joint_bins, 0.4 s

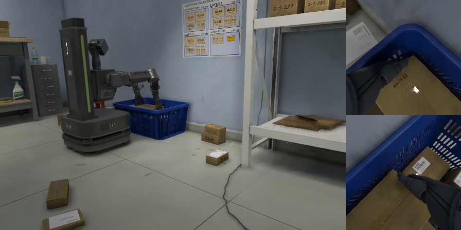R joints 95 14 -121 66 -75 51 -43, 632 -25 228, 14 72 -68, 15 -69 -70, 31, tips 57 74 73, 28 114 88, 5 121 93, -18 115 89, -40 96 77. L joints 91 31 -113 69 -79 54 -59, 637 145 228, 11 -73 -68, -18 -68 71, 31, tips 58 -74 73, 27 -114 88, 5 -122 93, -18 -114 89, -40 -97 77. Torso joints 58. Base. Camera -1056 -1753 673, 73 65 -22, 66 -75 -3

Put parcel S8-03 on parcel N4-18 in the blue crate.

148 134 137 138 135 147 128 101 128 128 128 128 128 128 128 128 128 128 127 128 128 128 128 148 134 135 138 133 149 132 99 128 128 128 128 128 128 128 128 128 128 128 128 128 128 128 128 128 128 128
